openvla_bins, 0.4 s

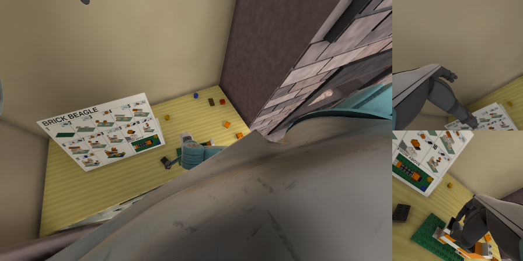R -45 80 618, 0 47 88, -18 -87 46, 0, tips 17 37 107, 19 55 107, 6 43 69. L -235 -287 258, 0 47 88, 53 75 -40, 96, tips 15 12 123, 21 -106 124, 4 -106 125. Base. Camera 1417, 0 -47 -88

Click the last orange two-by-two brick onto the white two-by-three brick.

128 120 113 128 128 128 77 127 120 127 126 136 127 128 128 130 128 128 128 128 128 128 255 128 128 128 128 128 128 128 128 128 128 128 128
